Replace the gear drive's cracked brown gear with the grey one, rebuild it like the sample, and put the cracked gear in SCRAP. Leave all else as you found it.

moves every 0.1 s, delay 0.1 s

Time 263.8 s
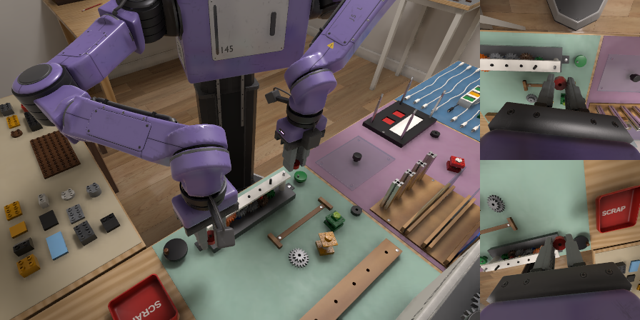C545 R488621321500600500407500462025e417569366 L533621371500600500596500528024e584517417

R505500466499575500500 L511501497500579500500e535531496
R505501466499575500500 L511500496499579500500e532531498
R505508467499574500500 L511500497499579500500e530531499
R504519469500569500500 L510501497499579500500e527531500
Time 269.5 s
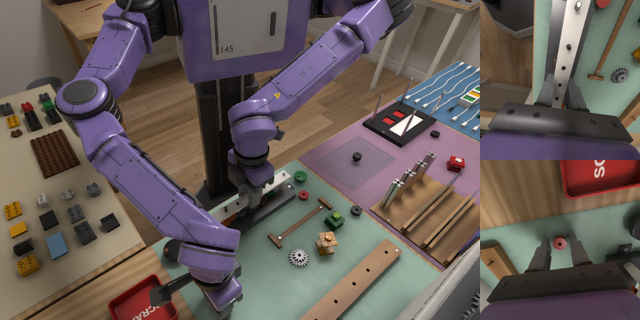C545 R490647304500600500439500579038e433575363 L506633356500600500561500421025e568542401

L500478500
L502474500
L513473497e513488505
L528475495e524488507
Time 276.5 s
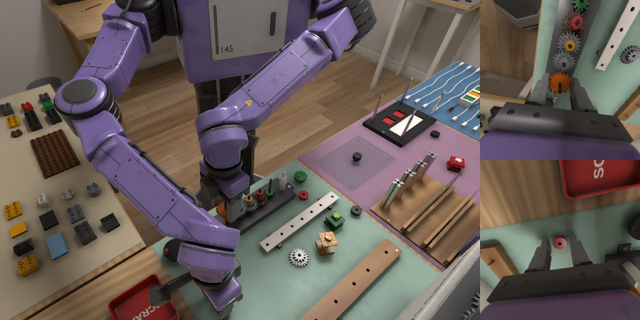C545 R490643304500600500439500579038e433574363 L493624346500600500567500426042e552546401

R501459501 L502451502e507475505
R500454501 L513457509500501500500e520471506
R500453503500500500520 L526465518e535467508
R503459514501501500500 L541478527500502500500e550468510
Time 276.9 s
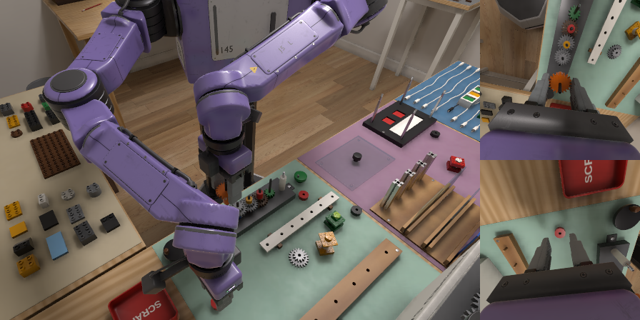C545 R490631304500600499439500579055e430569362 L496612348500600500567500425042e558537402

R507467529501501500483 L551489534501502500500e558471514
R510479545 L556496538501502500500e562475518
R511489556500501500505 L558500541501502500500e562479522
R512497562 L558501541501502500500e560483525
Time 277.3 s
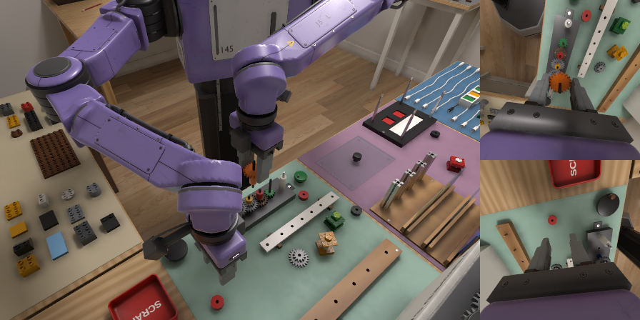C545 R493623317500600499440500580053e424564363 L515609360500600499565500424042e576528408

R513500565500502500500 L559501541501503500500e559486529
R514502566501502500480 L559502541e557489533
R514503566 L559502541501502499500e555493536
R513507564501502500514 L559502541501502499500e554496540
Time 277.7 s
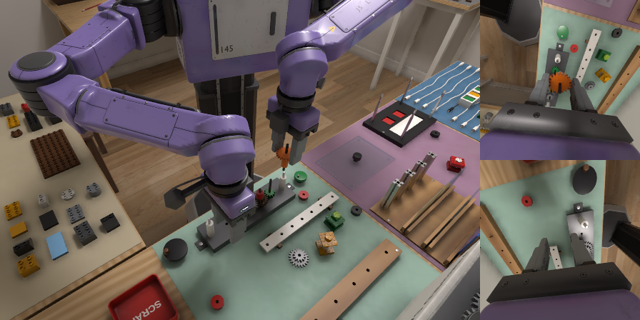C545 R497623335500600499441501581038e418563365 L531610371499600499563500422042e595524418

R512513559 L557502540501502499500e551499542
R508524543 L549501535501502500500e544501540
R505533526 L539502528e534503534
R502535512 L525502518
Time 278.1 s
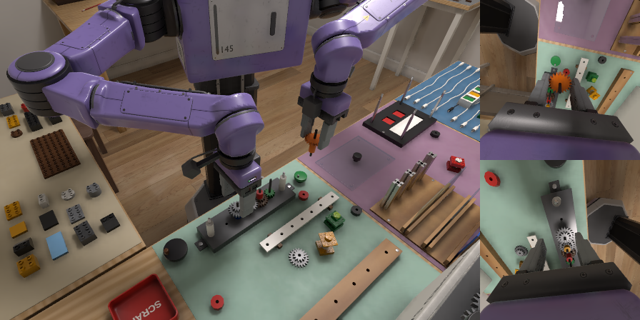C545 R500629350500600499442501582058e418565365 L547610383499600500562500421042e609524430

R501529504
R500519501
hold
L501500501
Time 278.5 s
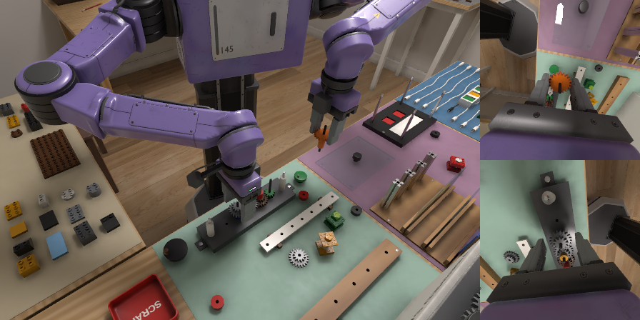C545 R500636351500600500442500582058e418569366 L550610385500600500561500421042e612525433

hold
hold
hold
R500500500500500500460
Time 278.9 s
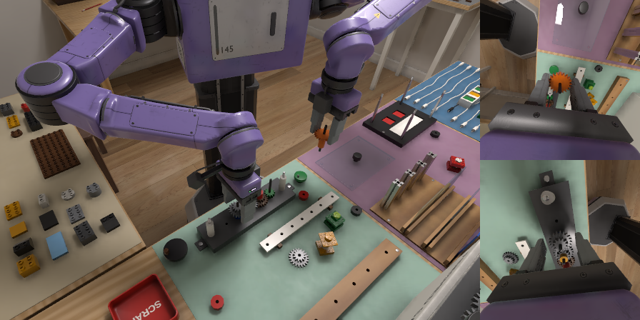C545 R500636351500600500442500582058e418569366 L550610385500600500561501421042e612525433

R500500500500500500460
R500500500500500500460
R500500500500500500490
R500500500500500500490
R500500500500500500490
hold
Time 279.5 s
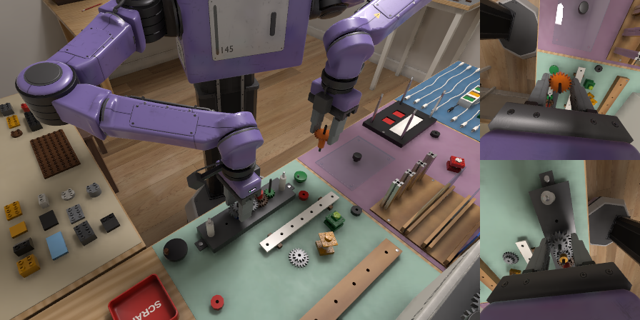C545 R500636351500600500442500582042e418569366 L550610385500600500561501421042e612525433

hold
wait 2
R500492500
R500485500
R500477500
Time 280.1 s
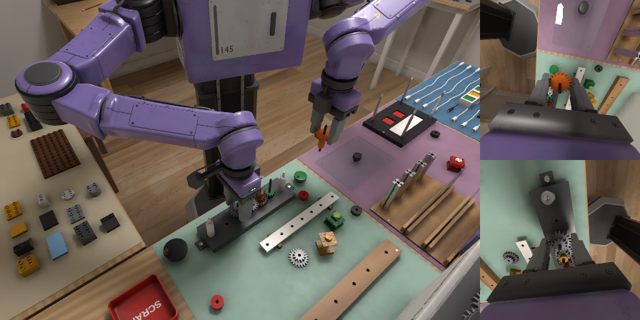C545 R500635351500600500442500582042e418568365 L550610385500600500561501421042e612525433

R500474499
R503473490e503490498
R506476478
R510484462
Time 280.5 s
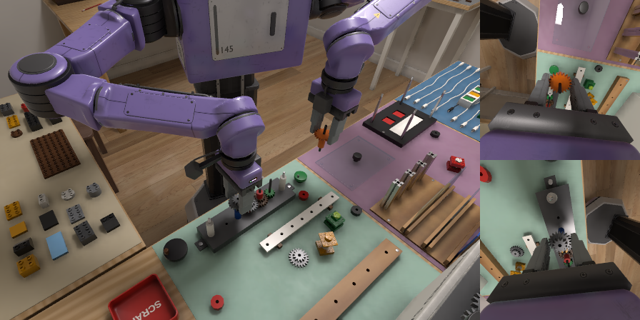C545 R500627348500600500442500582042e419564365 L550610385500600500561500421042e612525433

R513493450 L500500500500501500500
R514507445e529507492
R514519447e529515494
R510536460e524522497
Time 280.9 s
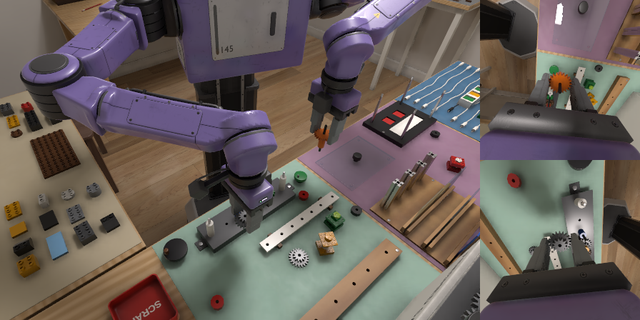C545 R505627333500600501442499582042e427565362 L550610385500600500561500421042e612525433

R506549475e518527500
R502553488
R501548495
R500536499
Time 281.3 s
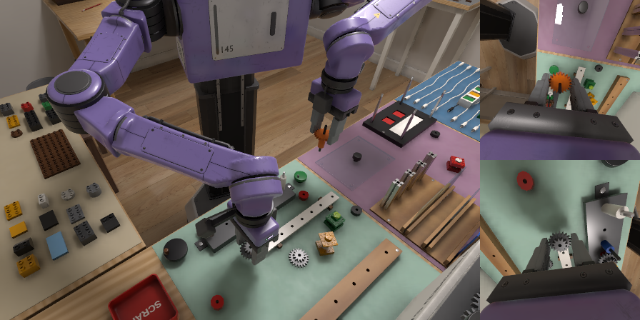C545 R506642326500600500442500582042e432573363 L550610385500600500561500421042e612525433

R500524500
R500513500
hold
hold
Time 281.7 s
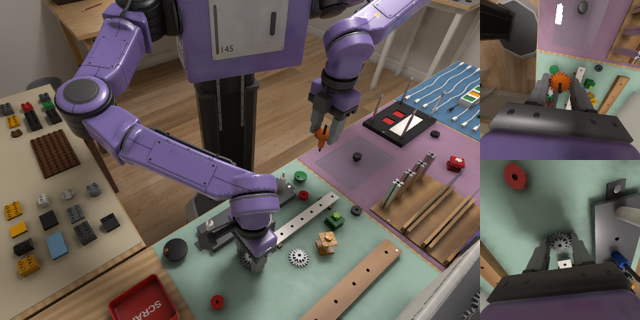C545 R506648326500600500442500582042e433575363 L550610385500600500561500421042e612525433

hold
hold
R500501501500500500514
hold
hold
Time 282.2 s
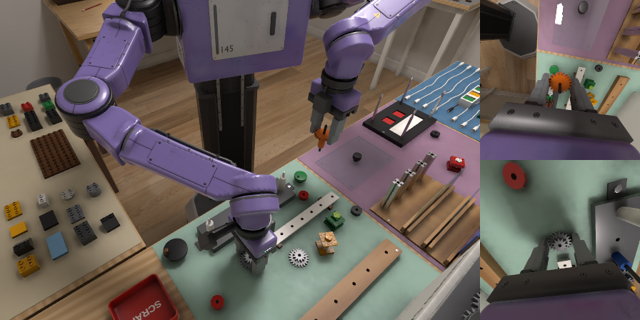C545 R506648326500600500442500582056e433575363 L550610385500600500561500421042e612525433

R500500500
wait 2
R500484500
R500466500e495487498
R500447500e493478497
R500439502500500500474e493474497
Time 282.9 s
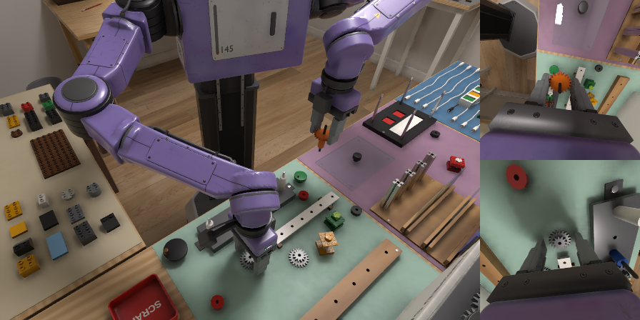C545 R506642326500600500442500582056e432572362 L550610385500600500561501421042e612525433

R500446514e491475498
R500460529501499500514e488480500
R500477544501498500500e485488502
R499489555501498500495e484491503
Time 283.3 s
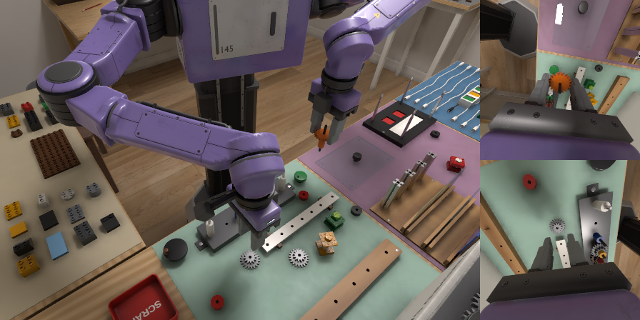C545 R507626331500600500442501581051e428565362 L550610385500600500561501421042e612525433

R499497561500498500500e484496504
R499503562500498500500
R500513550
R500524535501498501500
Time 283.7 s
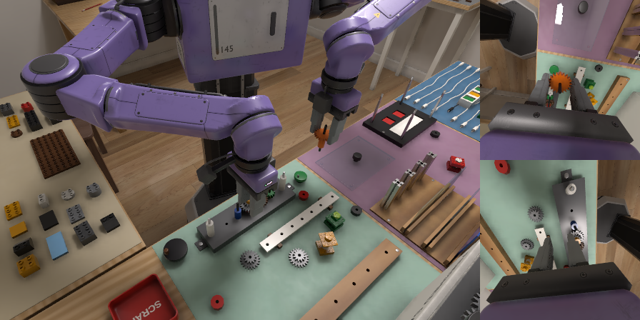C545 R506625351501600499440501580030e423564363 L550610385500600500561501421042e612524433

R500528519
R500526509
R500517503e500511501
hold
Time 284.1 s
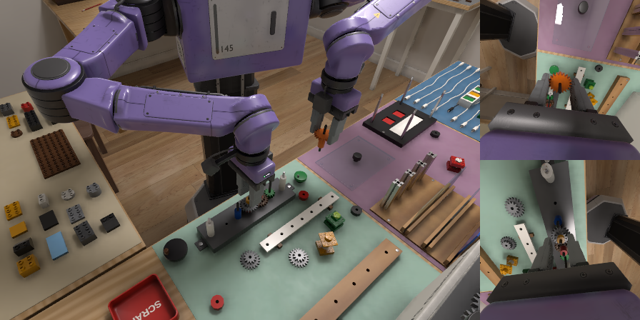C545 R506633356499600500439500579030e424567364 L550610385500600500561501421042e612524433

hold
hold
hold
R500501500500500500470
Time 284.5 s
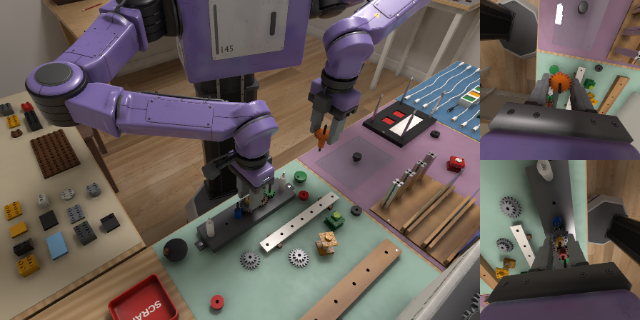C545 R506634356500600500439500579030e424568364 L550610385500600500561500421042e612525433

hold
hold
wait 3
R500488500
R499476500
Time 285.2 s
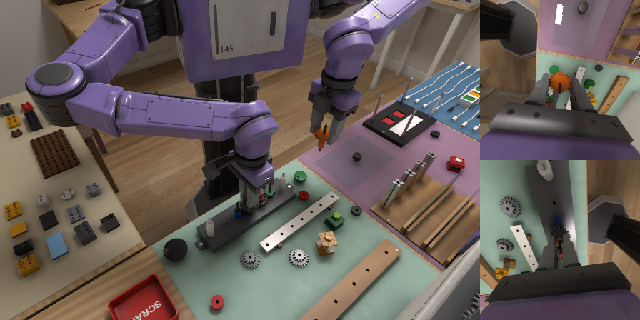C545 R506634356500600500439500579015e424568364 L550610385500600500561500421042e612525433

R494467495
R488469491
R484477488e483492505
R483487488e485497505
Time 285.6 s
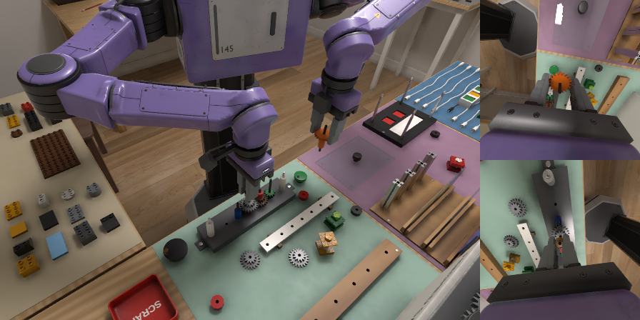C545 R504625354500600500439500579015e421563364 L550610385500600500561500421042e612525433

R486494490
R491498493
hold
hold
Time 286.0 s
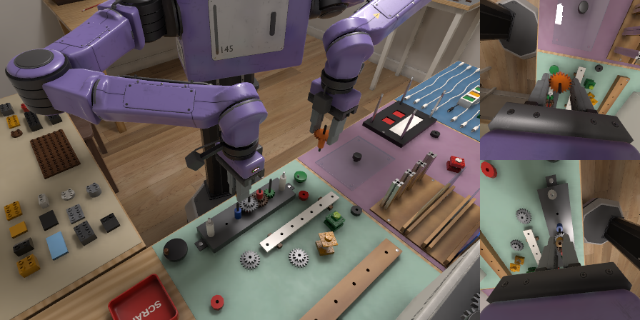C545 R500623351500600500439500579015e418563365 L550610385500600500561500421042e612525433

hold
hold
hold
R499508500
R499515500
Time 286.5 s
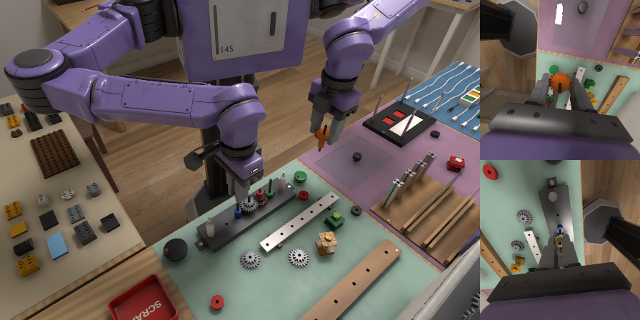C545 R500623351500600500439500579015e418563365 L550610385500600500561500421042e612525433

R499519500500501499500
R500517500
R500513500
R500510500
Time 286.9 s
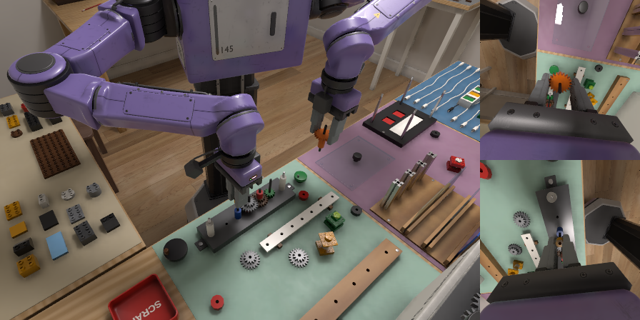C545 R500629351500600500440500580015e417565365 L550610385500600500561500421042e612525433

R500506500
hold
hold
hold
